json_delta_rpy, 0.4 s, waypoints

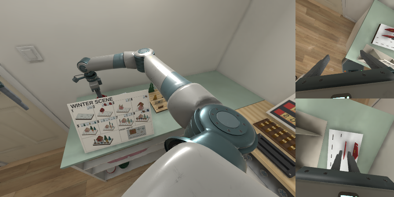R 732 -216 113, 0 0 -100, 94 -35 0, 22. L 684 161 308, -1 0 -100, 9 -100 0, 128. Base. Head -47 44. Camera 114 -60 634, 49 -53 -70, -73 -68 0

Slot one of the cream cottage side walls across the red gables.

{"right": {"position": {"x": -29.3, "y": -38.9, "z": 48.9}, "rotation": {"roll": -0.1, "pitch": 0.0, "yaw": -0.3}}, "left": {"position": {"x": -0.3, "y": 0.3, "z": 0.2}}, "base": {"forward": 0.0, "left": -0.1, "turn_left": 0.0}, "head": {"pan": 0.1, "tilt": 0.0}}
